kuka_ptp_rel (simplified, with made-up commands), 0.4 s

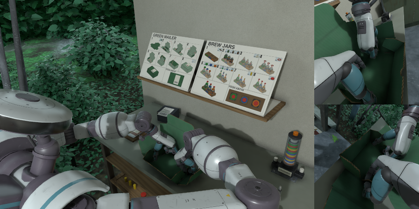R joints 115 47 -95 104 83 -57 -27, 726 -131 22, 16 -28 -95, 16 95 -26, 0, tips 24 43 133, 29 65 135, 9 56 78. L joints 90 37 -64 104 65 -66 5, 733 15 36, -1 2 -100, -58 82 3, 68, tips 21 2 154, 22 -118 155, 8 -54 91. Torso joints 380. Camera -79 -652 918, 67 58 -46, 63 -77 -7

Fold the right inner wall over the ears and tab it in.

R: PTP_REL {A1 -0.08, A2 -0.14, A3 -0.03, A4 -0.24, A5 0.06, A6 0.02, A7 -0.12}
L: PTP_REL {A1 4.14, A2 0.54, A3 2.51, A4 0.62, A5 6.51, A6 -5.29, A7 -4.68}
L: GRIP(69.6)
L: SET_thumb({thumb_x -0.2, thumb_y 1.3, thumb_z -1.0})
L: SET_index({index_x 0.3, index_y -1.0, index_z -0.2})
L: SET_middle({middle_x 0.0, middle_y 0.0, middle_z 2.8})
